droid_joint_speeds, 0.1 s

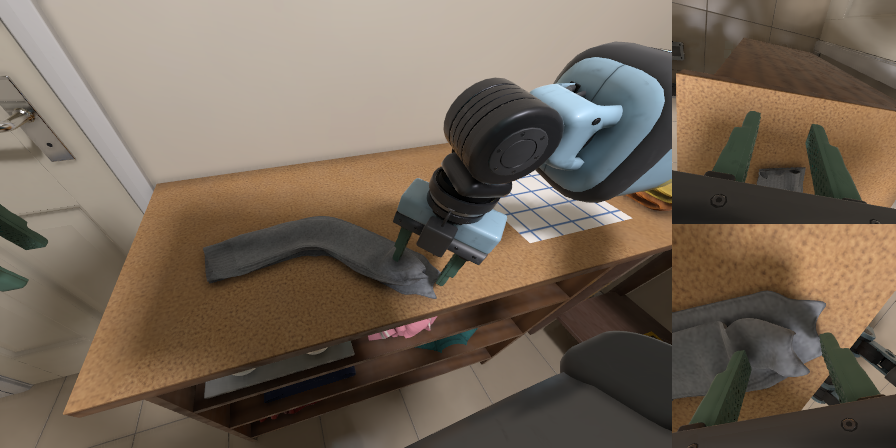R joints 146 58 -100 133 102 -85 128, 396 -218 887, 6 5 -100, -80 -59 -8, 60. L joints 153 52 -97 111 -74 93 -35, 490 244 978, 14 -1 -99, 99 -7 14, 41. Torso joints 289. Base. Head -19 45. Camera 227 -26 1192, 67 -23 -70, -32 -95 0

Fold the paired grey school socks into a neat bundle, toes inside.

[-0.11, -0.06, -0.05, 0.02, -0.14, 0.08, 0.08, 0.46, 0.00, 0.00, 0.00, 0.00, 0.00, 0.00, 0.00, 0.63, 0.000, 0.000, 0.000, 0.00, 0.00, 0.00]
